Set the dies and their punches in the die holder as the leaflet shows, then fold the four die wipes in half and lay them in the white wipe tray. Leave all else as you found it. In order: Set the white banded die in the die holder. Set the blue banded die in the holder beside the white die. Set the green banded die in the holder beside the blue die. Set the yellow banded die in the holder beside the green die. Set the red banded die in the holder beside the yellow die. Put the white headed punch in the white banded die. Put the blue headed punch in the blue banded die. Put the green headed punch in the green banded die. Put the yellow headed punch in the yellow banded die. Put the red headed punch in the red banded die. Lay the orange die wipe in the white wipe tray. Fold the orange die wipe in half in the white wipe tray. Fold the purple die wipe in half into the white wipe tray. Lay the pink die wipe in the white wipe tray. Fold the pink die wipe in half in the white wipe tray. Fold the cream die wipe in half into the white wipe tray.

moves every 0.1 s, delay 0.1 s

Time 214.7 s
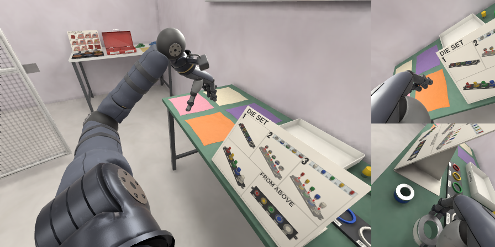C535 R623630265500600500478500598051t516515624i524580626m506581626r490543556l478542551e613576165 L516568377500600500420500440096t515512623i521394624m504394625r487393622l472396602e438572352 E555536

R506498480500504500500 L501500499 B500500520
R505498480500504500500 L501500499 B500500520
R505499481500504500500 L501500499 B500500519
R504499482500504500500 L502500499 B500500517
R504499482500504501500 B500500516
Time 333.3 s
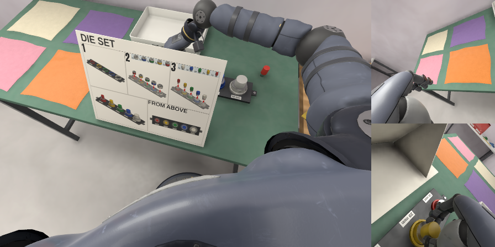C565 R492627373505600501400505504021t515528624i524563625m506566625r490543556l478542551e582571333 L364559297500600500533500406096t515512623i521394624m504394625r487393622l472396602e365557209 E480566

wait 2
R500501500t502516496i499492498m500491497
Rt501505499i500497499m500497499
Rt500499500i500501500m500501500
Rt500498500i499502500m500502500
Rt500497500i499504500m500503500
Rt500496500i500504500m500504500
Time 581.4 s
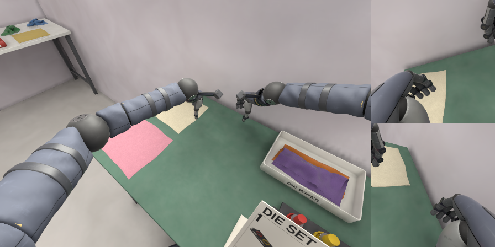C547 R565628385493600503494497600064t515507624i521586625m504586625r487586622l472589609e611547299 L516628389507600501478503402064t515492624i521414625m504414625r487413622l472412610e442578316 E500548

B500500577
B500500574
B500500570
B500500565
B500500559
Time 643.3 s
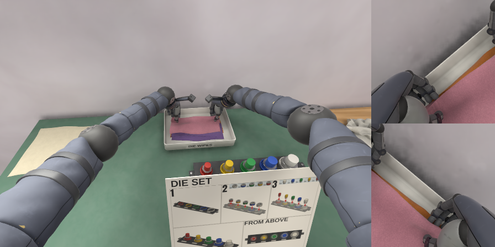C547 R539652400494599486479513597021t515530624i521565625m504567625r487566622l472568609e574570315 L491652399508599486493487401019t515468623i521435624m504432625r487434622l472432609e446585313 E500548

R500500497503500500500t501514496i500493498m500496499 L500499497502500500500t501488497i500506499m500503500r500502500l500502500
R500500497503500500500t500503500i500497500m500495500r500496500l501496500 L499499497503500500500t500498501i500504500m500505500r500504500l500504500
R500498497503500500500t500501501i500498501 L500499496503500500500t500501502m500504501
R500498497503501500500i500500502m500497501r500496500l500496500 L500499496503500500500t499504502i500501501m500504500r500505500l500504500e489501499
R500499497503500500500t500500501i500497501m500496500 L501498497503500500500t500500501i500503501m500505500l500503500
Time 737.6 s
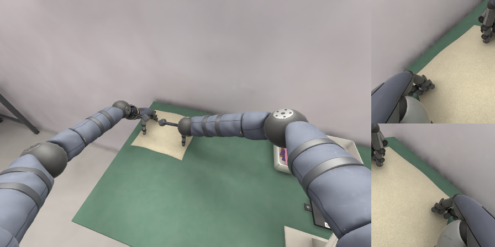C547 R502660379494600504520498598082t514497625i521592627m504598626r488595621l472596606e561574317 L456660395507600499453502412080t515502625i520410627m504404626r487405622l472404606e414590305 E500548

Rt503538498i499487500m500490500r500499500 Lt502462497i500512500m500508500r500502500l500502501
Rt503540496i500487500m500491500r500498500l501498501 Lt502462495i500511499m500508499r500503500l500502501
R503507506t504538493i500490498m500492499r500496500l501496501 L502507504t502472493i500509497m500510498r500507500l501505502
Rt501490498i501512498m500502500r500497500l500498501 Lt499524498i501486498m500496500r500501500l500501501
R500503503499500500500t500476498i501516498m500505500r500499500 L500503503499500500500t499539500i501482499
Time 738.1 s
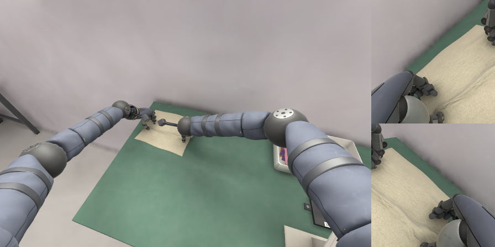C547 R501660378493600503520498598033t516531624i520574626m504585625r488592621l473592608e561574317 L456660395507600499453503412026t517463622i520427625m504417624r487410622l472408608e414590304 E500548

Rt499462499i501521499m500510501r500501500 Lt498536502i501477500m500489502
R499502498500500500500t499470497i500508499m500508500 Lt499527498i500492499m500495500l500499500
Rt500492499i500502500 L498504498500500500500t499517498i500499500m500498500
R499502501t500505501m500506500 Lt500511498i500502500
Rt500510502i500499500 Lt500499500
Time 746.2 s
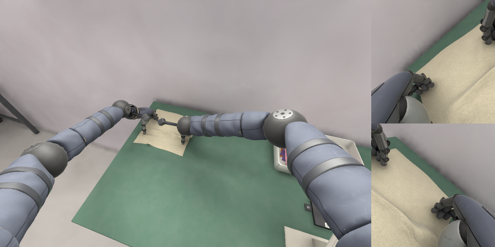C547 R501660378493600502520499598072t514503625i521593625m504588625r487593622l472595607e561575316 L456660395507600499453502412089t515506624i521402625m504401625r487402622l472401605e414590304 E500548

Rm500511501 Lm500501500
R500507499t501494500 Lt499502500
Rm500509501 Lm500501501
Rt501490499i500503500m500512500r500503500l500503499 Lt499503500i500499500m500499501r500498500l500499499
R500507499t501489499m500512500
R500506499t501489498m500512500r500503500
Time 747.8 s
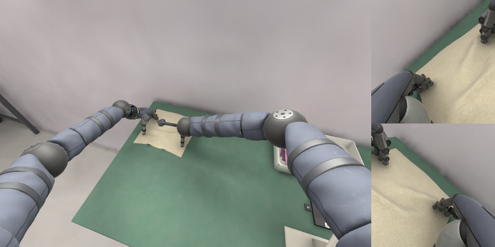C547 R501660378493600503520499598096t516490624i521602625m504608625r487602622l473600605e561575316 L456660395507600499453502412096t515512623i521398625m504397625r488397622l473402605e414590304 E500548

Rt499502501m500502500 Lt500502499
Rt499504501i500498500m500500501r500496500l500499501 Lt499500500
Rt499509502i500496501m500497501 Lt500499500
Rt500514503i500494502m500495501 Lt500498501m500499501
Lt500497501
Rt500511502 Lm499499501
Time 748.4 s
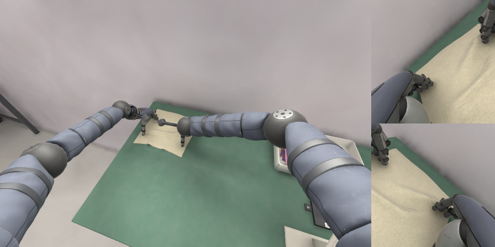C547 R501660378493600503520499598094t515493625i521598627m504607625r487599622l473599605e561575316 L456660395507600499453502412096t515512623i521398625m505397625r488397622l473402605e414590304 E500548

Lt500496501
R501504501t500512502i499497500m500495501 L500503501t500496501
R502502502t500516503i499495501m500494501 L500502501t500495502i500502501r500503499l499498499
R502499502501501500500t500516502 L501499502i500501500m499501499r500501500l499497499
R503496502t500514501i500496500m500496500r500499500l500499500 L501495502500501500500t500496501i500502500m500502499r500501500
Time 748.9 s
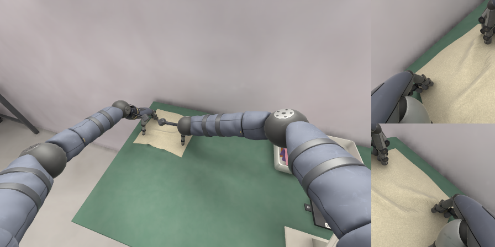C547 R501659378493600503520499598077t516504627i520592628m504601626r487599622l472599605e562574316 L456659395507600499453502412096t515509624i521398626m504397626r488399622l472402606e413590304 E500548

R504492503501502499500t500514500i500495500m500497500 L502491503t500491502i500504501m500500499r500503500l500501500
R504490503501502499500t500518499i500492500m500495500r500499500l500499501 L503490503501501500500t500481503i500507501m500503501l500502501
R502492504t501521497i500489499m500493500r500498500l500499501 L503493505t501467501i500513501m500507501
R502497505t499484498i501510498m500500499r500497500l500498501 L501496505t500504498i501495498m500504500
Rt499471498i501515497m500502499r500501500l500501500 L501499503t500514497i501489497
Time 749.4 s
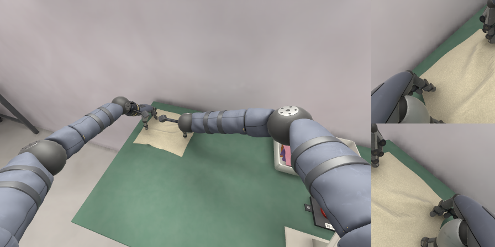C547 R503655380494600504522497597047t516527626i520582627m504595626r487596622l473597606e563572316 L457656397507600500452503412059t516483627i520416629m504403626r488402622l472402606e414589305 E500548

Li501485496
Ri500506499 Ll500499500
Rt500497499i500499500m500498500r500499500 Lt500501500m500502500r500502500l500501500
R500501500t500503500i500496500l500499501 Lt500499500i500494498m500501500
R500503500t500501500i500498500l500501500 L500501500t500487501i500497499m500503500
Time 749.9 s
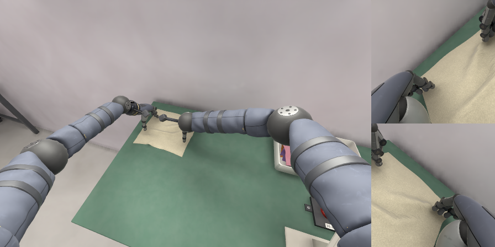C547 R503656380494600504522498598083t515498625i521596625m504596625r487597622l472598605e563573316 L457656397507600500452503412084t515503625i521405627m504403625r488403622l473405607e414589305 E500548

R500504500l500499501 L500502500t500499500i500493498m500501500
R500504500 L501502500i500496498
R500503500 L500502500i500496498
R500503500 L500502500
R500503500 L500503500i500497498
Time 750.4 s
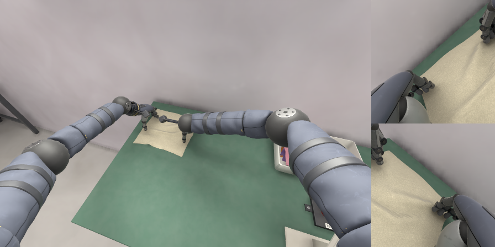C547 R503658380494600504522497597083t515498625i521596625m504596625r487597621l473596607e562574316 L457657397507600500452503412082t515502625i521405627m504405625r488404622l473406607e415589305 E500548

R500504500 L501503500i500496498
R500504500 L501503499t500497500i500493498
R500503500t500501500i500498500m500498500r500497500l499500500 L500502500t500486501i500498500m500504500r500502500l500498499
R500503501t500504500i500497500r500493500l500496502 L500501501t500499500i501497498m500501500
R501503502t500501500i500498500r500498500l500498501 Lt500499500i500500499m500501500l499499500
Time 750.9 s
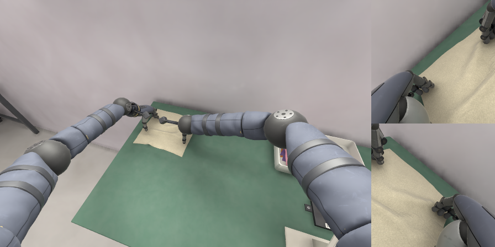C547 R503659380494600504522498598082t515498624i521594625m504595625r487594622l472594608e561575315 L458658397507600500452503412073t515494625i521403627m504407625r488405622l473407608e416589305 E500548

R501503502t500506501i500497500m500498500r500495500l500497501 L501500502t500490500i500502501m500504500r499503500l499499500
R501503503t501523501i500489501m500494500r500496500l500498501 L501501503t500499499i500502499m500504500r499504500l499501501
R501503503t502539498i499481501m500490500 L501501503t500501499i500504499r500504500
R502504503t503545495i499480499m500488499l500498501 L500500503t500500499i500499499m500502500r500503500l500502501
R503504505t503541492i499483498m500489499r500496500l500496501 L501500503t501484499i500505501m500506500r500503500l500502501
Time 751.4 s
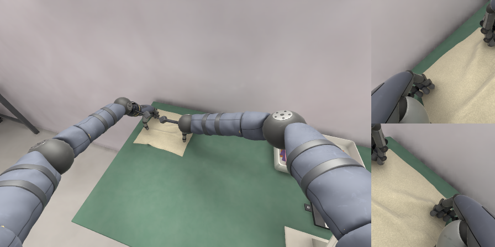C547 R503659382494600503522498598047t515519625i520576626m504585625r488588622l472590609e561575316 L458658399507600500452503412071t515494624i521406625m504410625r487410622l472408608e418589307 E500548

R503504505t500490499i501508499m500499500 L501502504t500498500i500505500m500504500r500504500l500504501
R501502503t498470502i501514500m500505501r500499500l500499500 L501502504i500509499
R501501502t498480504i501507501m500498502r500491500l500495500 L501501502t500497500i500500499m500502500r500504500l500504500
R501502501t498482501i500505500m500503501r500499500l500500499 L501501502t500502500i500499500r500502500l500501500
Rt498489501i500499500m500500501r500497500l500498500 L501502502t500498500i500505500m500504500r500504500l500503500
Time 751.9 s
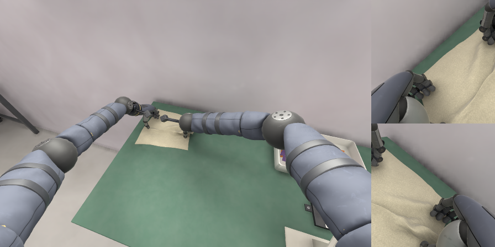C547 R504659383494600504522497597048t516517624i521580625m504582626r488581622l473584610e560576315 L458659400507600500452503412058t515486624i521411625m504416625r487415621l472414609e420589307 E500548

R500504500t498489500r500501500 L501502502t500502500i500505500
R500504501t498494500i500497500m500498500r500498500l500497500 L501502502t500498500m500504500r500505500l500505500
R501504500t499504500i500498500m500499500r500495500l500494500 L501501503i500505500m500503500l500503500
R501504500t500512499i500495500m500498499r500495500 Lt500493500i500504500m500501500r500504500l500504500
R501504501t500518498i500493499m500496499l500496500 L500501502t500499500i500501500m500501500r500501500l501500500
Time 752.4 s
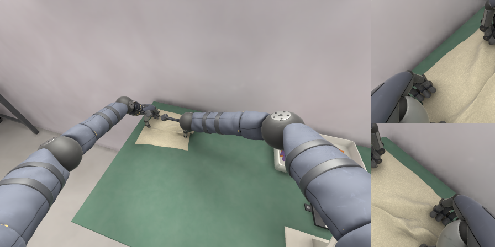C547 R504660384494600504522498597051t516514624i521579625m504581625r488578622l472580609e560576316 L459659401507600500452503412051t515486624i521419625m504420625r487420622l472419609e423589308 E500548

R501504501t500516498i500495499m500496499r500498500 Lt500495500i500503500m500502500r500504500l500504500
Rt500512499i500498500r500497500l500498500 Lt500502500i500501500m500501500r500499500l500499500
Rt500506499m500498500r500496500l500496500
Rt500502500r500496500
Rl500497500 L500500501
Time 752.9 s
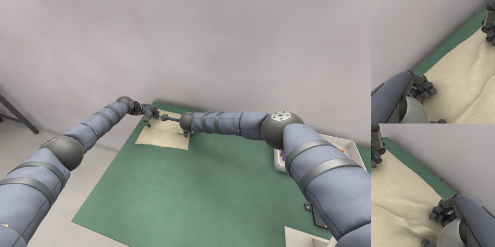C547 R504660384494600503522498598039t516522624i521575625m504577625r488573622l472575609e560576316 L459659401507600500452503412049t515485624i521420625m504421625r487420622l472419609e423589308 E500548

Rt500501500i500501500 L500499501t500502500m500499500r500499500l500499500
Rr500499500l500499500 L500497500
Rt500501500 L500496499t500502500i500498500m500497500r500498500l500497500
Rt499501500 L499497499t500503500i500497500m500496500r500497500l500497500
L499498499t500502500m500498500
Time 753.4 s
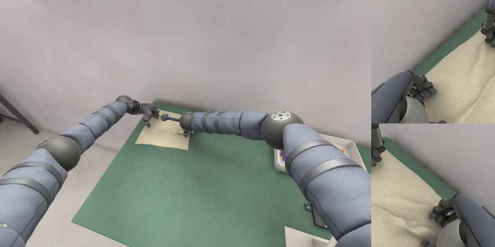C547 R504660384494600503522498598040t516520624i521576625m504576625r488572622l472574609e560576316 L459657401507600500452503412054t515488624i521419625m504419625r487418622l472416609e421589308 E500548

Rt499500500i500501500 L500500498t500505500i500496500m500496500r500495500l500496500
L500501498t500502500i500498500m500498500r500498500l500498500
L499501498t500506500i500495500m500494500r500495500l501497500
L499500498t500502500i500498500m500498500r500498500
L499500498t500506500i500494500m500494500r500494500l500495498
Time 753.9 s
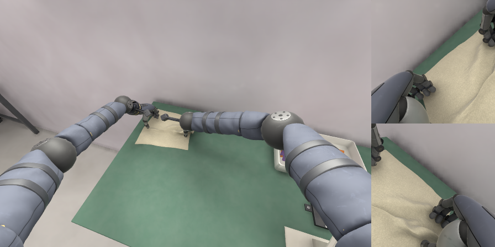C547 R504660384494600503522498598041t516520624i521577625m504576625r488572622l472574609e560576316 L458657399507600500452503412065t515493624i521414625m504413625r487413622l473411609e419589307 E500548

L499501498t500502500i500497500m500498500r500498500l500498499
L500502498t500506500i500494500m500494500r500494500l500495498
L500502499
L499504499l499494498
L499506499
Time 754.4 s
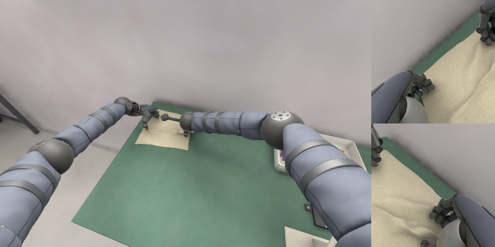C547 R504660384494600503522498598041t516520624i521577625m504576625r488572622l472574609e560576316 L458658398507600500452503412077t515499625i521407626m504407625r487406622l473408608e417590306 E500548

L500505500
L501503501
L500502501
hold
hold
hold
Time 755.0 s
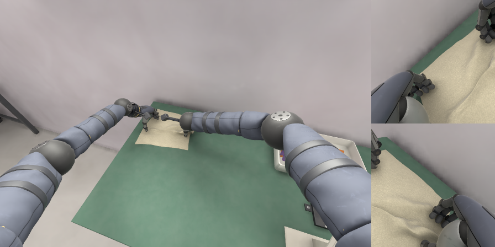C547 R504660385494600504522498598041t516520624i521577625m504576625r488572622l472574609e560576316 L458659398507600500452503412077t515500624i521407626m504407625r487406622l472405607e418590306 E500548

hold
L501503500
hold
L500504500
Lt501500500
Lt501498500i500501500m500502500r500502500l500501501
L500504501t501495500i500502500m500501500r500506500l500505502
L501504502t501498500i500501500m500502500r500502500l500501500
L501503503t500492501i500503500m500502500r500505500l500504501
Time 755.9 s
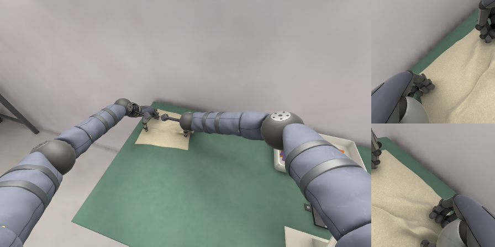C547 R504660385494600504522498598041t516520624i521577625m504576625r488572622l472574609e560576316 L458660398507600499452503412077t515500624i521408625m504408625r487410622l472408608e419590306 E500548

L501503503t501477500i500510500m500506500
L501503504t502461497i500518500m500509500l500501500
L501503504t503454493i500520499m500511499r500502500l500499499
L502504504t503460490i500517497m500513498r500507500l499503499
L502503504t499515501i500495500m500503500r500506500l500507500
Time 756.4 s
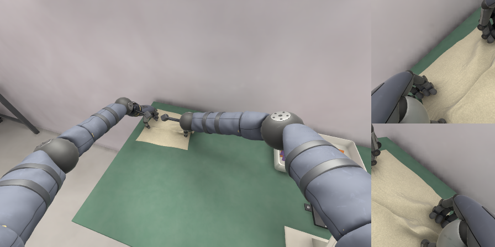C547 R504660385494600504522498598040t516521624i521577625m504576625r488572622l472574609e560576316 L458660400507600499452503412027t517465621i521428625m504418625r487414622l473415610e421590307 E500548

L501502503t498531505i500486501m500497501r500501500l499498499
L500501502t498523506i500493502m500503502r500506500l500503499
L500502502t499516501i500496500m500498501r500499500l500497499
L500503502t499510501i500501500m500502500r500502500l500501499
L499503502t499511501
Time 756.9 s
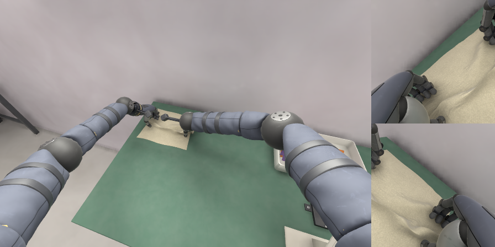C547 R504660385494600504522498598041t516520624i521577625m504576625r488572622l472574609e560576316 L459659401507600500452503412045t516481624i521421626m504421626r487420622l473418609e423590308 E500548

L499503502t499506501i500502500m500502500r500503500l500502500
L499504502t499504501
L499504502i500502500l500502500
hold
Lt498502500
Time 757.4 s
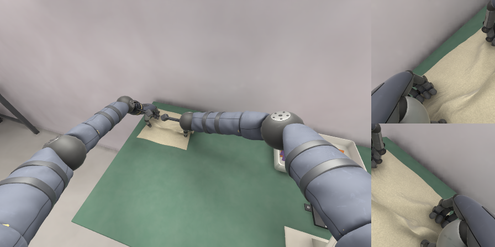C547 R504660385494600504522498598041t516520624i521577625m504576625r488572622l472574609e560576316 L459659402507600500452503412047t516485625i521422626m504422625r487422622l473420609e425589309 E500548

Lt498501500
hold
Lr500499500
Rr500501500l500501500 Lt497501500
Rt499499501m500500501r500503500l500503500 L499505500t497501499
R501504501t499498501i500499501r500504500l500504500
Ri500499500r500504500l500504500
Rt499497500
R500505500t498498500i500498500m500499500r500499500l500499500 Lt498498500i500501500m500502500r500502500l500501500
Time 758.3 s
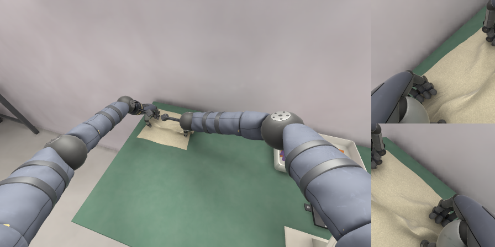C547 R504660385494600504522498598040t516520624i521576625m504575625r488576622l472578609e560576316 L460659402507600500452503412048t515485624i521423626m504422625r487421622l473420609e425589309 E500548

Rr500499500 L498504500t500494500i500504499r500507500l500506500
R500505499t498500500i500498500m500497500r500497500 L497504499t501484499i500508499m500504499
R500505498t499507499i500496499r500494500l500494500 L497505498t502472494i500514497m500507498l500505500
R500505498t501517497i500491498m500495499 Lt503462488i500518496m500511497r500503500l500503500
R500505498t502528492i500486497m500491498 L500504499500501499500t502467489i500515496m500510498r500504500l500504500
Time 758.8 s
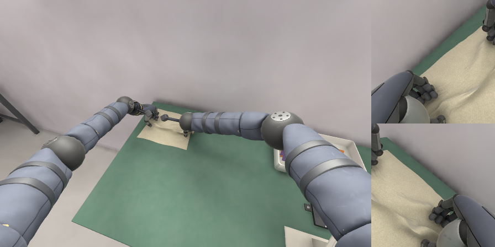C547 R504660384494600504522497597034t516523624i521571625m504575625r488570622l472573609e560576316 L459660401507600500452503412014t517462620i521437623m504429624r487428622l472427609e424590309 E500548

R500505498t503533488i499484496m500488497r500498500l500498500 L500502499t500488496i500508498m500509499r500507500l500506500
R499504496t502522491i499488497m500487497r500496500l500496500 L499502497t499505504i500502501m500506500r500508500l500508500
Rt500506498i500494499m500489498r500495500l500495500 L498502496t498509505i500500501r500507500l500507500
R498503495t500500501i500495499m500493499r500495500l501495500 L498503496t499511505i500499501m500501501r500503500l500503500
R498503496t499495504i500496500m500496501r500495500l501495500 L498503496t499513505i500495502m500500501r500499500l500498500
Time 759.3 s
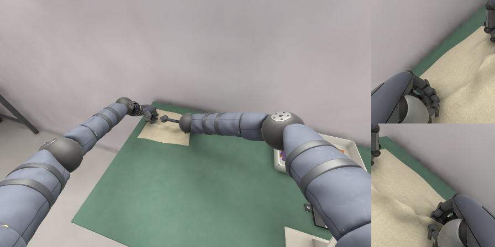C547 R504660383494600504522497597000t517547617i521561623m504564623r488565622l472567609e560576315 L459660400508600500451504413004t516458620i521442623m504435624r487437622l472436609e422590307 E500548

R499504497t499493504i500498500m500499501 L498503496t499514504i500493502m500499501r500496500l500496500
R499504497t499493504i500499501r500496500l500497500 L498504496t499510503i500495502m500498501r500498500l500498500
R499505496t499494502i500501501m500498501r500497500l500497500 L498505496t499507502m500503501
R498505496t499494502i500502501m500498501r500497500 L498505496t499501501m500500501r500504500l500504500
Rt499495502 Lt500495499i500503499m501502500
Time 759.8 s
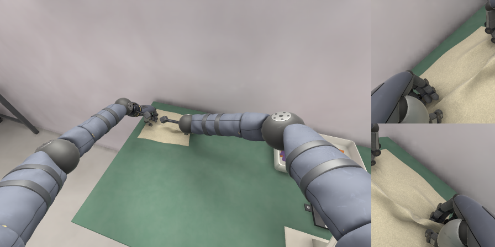C547 R503660383495600505522496597009t516538622i521560624m504565624r488560622l473561609e560576315 L458660400508600500451504413020t515469624i521435625m503431626r487435622l472433609e420590306 E500548

Rt500495502i500502501m500498501 Lt501489497i500506498m501504498
Lt501491498m501504499
Rt500495501r500499500l500499500
hold
Lt499500500r500501500l500501500
Lt499503501i500499501
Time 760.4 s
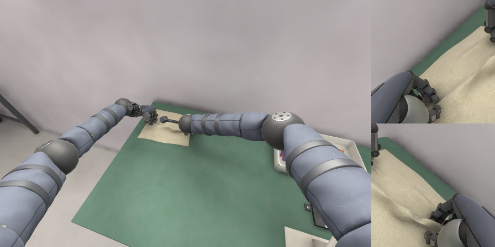C547 R503660383495600505522496597013t515536623i521562625m504565625r488558622l473560609e560576316 L458660399508600501451504413009t516460622i521440624m504431625r487439622l472437609e420591306 E500548

R498506496t500496501 Li500498501
R498506495t500494502i500502500m500499501r500504500l500503500 L498505497t499507502i500496501m500503500r500498500l500498500
R498506495t500491502i500505500m500502501r500509500l500508500 L498505495t499512502i500493501m500501501r500493500l500493500
R498506494t500490501m500503500r500509500 L498505495t500513502i500493501m500500501r500492500l500492500
R497506494t499488501i500505500m500504500r500509500l500508500 L498505495t500513501i500493500m500499500r500492500l500492500
R497506495t499487501m500503500l500506500 L498506495t500512501i500496500
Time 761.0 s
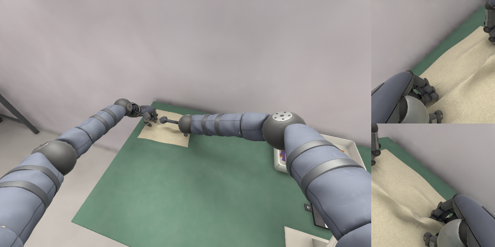C547 R503660382495600505522496597021t516532623i521567625m504569625r488567622l473568609e561576316 L458659399508600501451504413026t515471624i521432625m504428626r487431622l472429609e418591306 E500548

R498506495t499485501i500504500m500504500r500504500l500506500 L498506495t500513500i500496500m500500499r500496500l500495500
R498506495t499484502 L498506495t500513501
R497506495t499482502i500503500m500505501r500503500l500503500 L498506495t500516501i500496500m501499500r500496500l500496500
R497505494t500481502 L497505495t501515501m501499500
Rt500478502i500503500m500506501r500504500l500503500 L497505495t501518501i500496500m501497500r500496500l500497500
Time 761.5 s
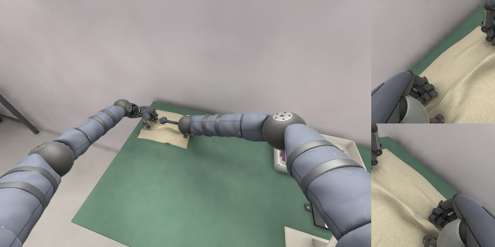C547 R503660381494600505522497597031t515526623i521572625m504573625r488573622l472575609e561576315 L458660397508600500451504413037t515478623i521426625m504426625r487425622l472423609e417591305 E500548

R497506495t500478501m500505501 L497505495t501517501m500497500
R497506495t500478501i500504500m500506501r500503500l500504500 L497505495t501517500i500496500m500495499r500496500l501496500
R497505494t500478501 L497506495t501516500m500497500
R497505494t500477500i500503500m500506501r500503500l500503500 L497506495t501517500i500496500m500497500r500496500l500496500
R498506494 L497506495
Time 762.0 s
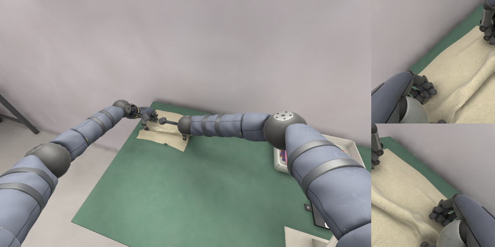C547 R502659380494600504522497597048t515515624i521576625m504579626r488577622l472579610e561576315 L457659396508600500451504413050t515487624i521422625m504420625r487421622l473419609e415591304 E500548

R498506495m500503500 Lt500515500
Rt500499500i500496499m500499499r500495500l500495500 L497506496t500503500i500503500m500501500r500505500l500505500
R498506496t501520498i500490498m500493498 Lt500491500i500507500m500503500r500507500l500506500
Rt502535493i500483497m500489498 Lt501482498i500511499m500505499
Rt504539490i500483496m500489498 Lt501481498i500510499m500506499r500504500l500504500
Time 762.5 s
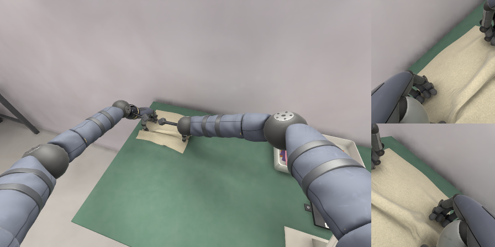C547 R501660378494600503522498598036t514520624i521568624m504575624r488573622l472575610e561576316 L457659395507600499451503413044t515484624i521426625m504422625r487425622l472423609e414591304 E500548

Rt504532490i500486497m500490498r500495500l500495500 Li500508499m500507499r500505500l500505500
Rt501510497i500492499m500491499r500491500l500491500 Lt500490499i500503500r500506500l500506500
Rt499495503i500497501m500493500r500491500l500491500 Lt499493499m500503500r500506500l500506500
R500503500t499493504m500495501r500491500l500492500 L502505502r500504500
Rm500496501r500492499l500494500 Lt499494500m500501501r500503500l500503500
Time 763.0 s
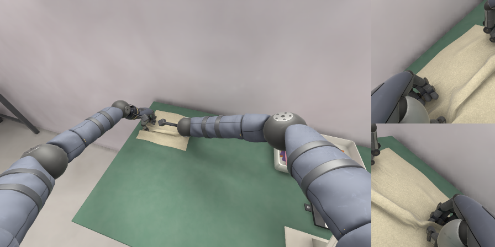C547 R502660379494600504522497598005t516542620i521558623m504566624r487564622l472565610e561576316 L457660395507600499452502413035t516481624i521433625m504429624r487433622l472431609e414591304 E500548

Rt499494503i500500501l500495500 L500505501t499495500i500499500
Rt499494502i500501501r500496500 L500505501t500496500
Rt499494502i500502501l500498500 Lr500501500l501502500
Rt499488502i500511501m500504501r500510500l500510500 Lr500501500
Rt500479502i500519501m500514501r500515500l500514500 Lt499497500
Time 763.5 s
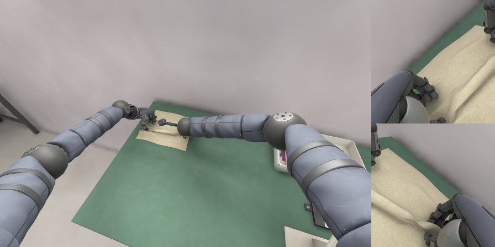C547 R502660379494600505522497598013t515534623i521560624m504565624r487560622l472562610e561576316 L457659395507600499452503413036t516482624i521432625m504430625r487435622l473433609e414591304 E500548

Rt500476502i500517501m500517501l500518500 Li500499501
Rt500475501m500518501r500511500l501512499
Rt499477500i500504500m500512500r500507500
Rt499479500m500507500 Lr500501500
Rt499482500
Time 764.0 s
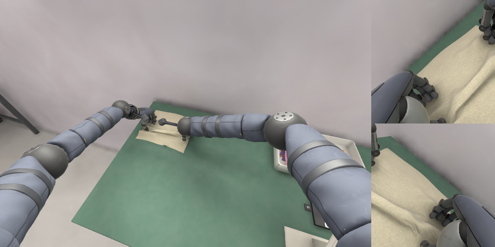C547 R502660379494600504522497597051t516515623i521578625m504584625r487578622l473580609e561576316 L457659395507600499452503413037t515482624i521431626m504430625r487435622l473434609e414591304 E500548

Rt498486500m500501500
Rt498488500m500497500
Rm500495500
Rt498491501m500494501
Rt498492501m500495500
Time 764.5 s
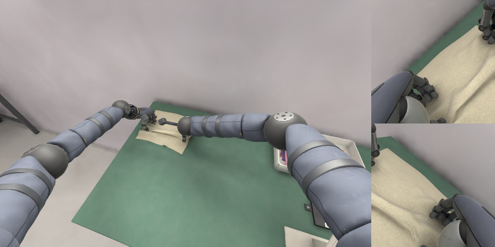C547 R502660379494600504522497597053t516511624i521578625m504581625r487578622l473580609e562576316 L457659395507600499452503413037t515482625i521431626m504430625r487436622l473434609e414591304 E500548

R499502500t498493501m500496500
R499503498t498494500m500497500
R499501498t498496500m500499500
R499498498t499498500
R499493500501500500500t499500500
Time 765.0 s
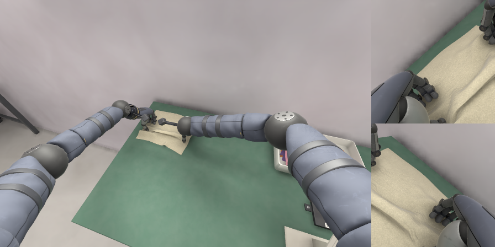C547 R502659378494600504522498598055t514508625i521578625m504577625r487578622l473580609e562576316 L457659395507600499452503413037t515482625i521431626m504430625r487436622l473434609e414591304 E500548

R500488502t500505500
R501488505t501506500i500496500m500497500r500497500l500497500
R502491508500500499500t501500500i500499500m500499500
R502498509t501510499i500493500m500495500r500496500l500496500
R501507507500500500500t501504499i500498500m500498500r500498500
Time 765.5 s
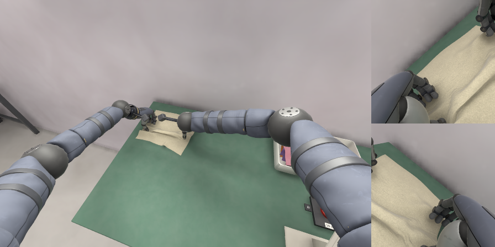C547 R503654381495600505522496597048t515512625i521575625m504575625r487575622l473577609e563573316 L457659395507600499451503413037t515482625i521431626m504430625r487436622l473434609e414591304 E500548

R501512504t500505500
R501512502t500505500i500498500m500499500
R500510501t501518497i500491498m500495499r500494500l500494500
R500506501t500504500i500498500m500499500r500497500l500497500
R500503502t500498500i500503500m500501500r500501500l500501500
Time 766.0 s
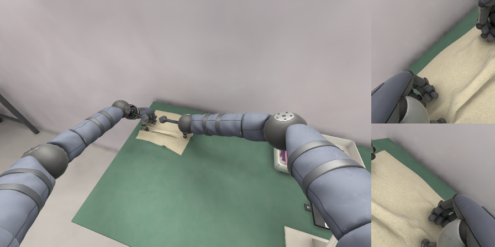C547 R503659382495600505522496597026t516528623i521567624m504570625r487570622l473572609e561576316 L457659395507600499452503413037t515482625i521431626m504430625r487436622l473434609e414591304 E500548

Ri500506501
hold
Rm500501500
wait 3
R500502502
hold
hold
